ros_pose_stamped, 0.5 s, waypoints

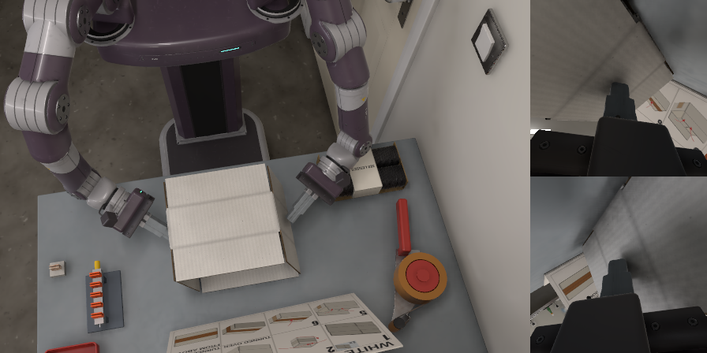R 491 -122 78, 55 75 -37, -62 66 42, 0. L 493 154 76, 58 -75 -34, 65 67 -37, 0. Base. Camera 895 4 1205, -41 9 -91, 18 98 1
right_pose: {position: {x: 0.4915, y: -0.1222, z: 0.0784}, orientation: {x: -0.190, y: 0.806, z: 0.363, w: 0.428}}
right_gripper: {position: 0.0000}
left_pose: {position: {x: 0.4931, y: 0.1537, z: 0.0762}, orientation: {x: 0.206, y: 0.791, z: -0.353, w: 0.456}}
left_gripper: {position: 0.0000}
base: {forward: 0.0000, left: 0.0000, turn_left: 0.000}

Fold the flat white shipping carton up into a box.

right_pose: {position: {x: 0.4893, y: -0.1141, z: 0.0944}, orientation: {x: -0.179, y: 0.817, z: 0.369, w: 0.406}}
right_gripper: {position: 0.0004}
left_pose: {position: {x: 0.4916, y: 0.1477, z: 0.0916}, orientation: {x: 0.196, y: 0.805, z: -0.358, w: 0.431}}
